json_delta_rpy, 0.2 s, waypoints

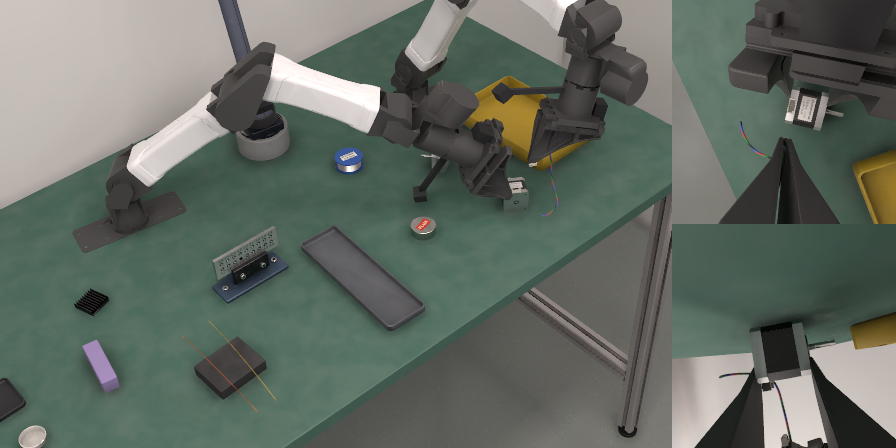R 399 270 41, 35 76 -54, -91 42 1, 40. L 429 306 114, 3 -28 -96, -90 42 -15, 4. Camera 1471 -548 1190, -67 31 -67, 48 87 -8

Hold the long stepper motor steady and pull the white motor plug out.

{"right": {"position": {"x": 0.4, "y": 0.4, "z": 0.0}, "rotation": {"roll": 0.0, "pitch": 0.1, "yaw": -2.1}, "grip": 0.40}, "left": {"position": {"x": -6.8, "y": 21.3, "z": 16.9}, "rotation": {"roll": 2.5, "pitch": -4.9, "yaw": 2.0}, "grip": 0.00}}
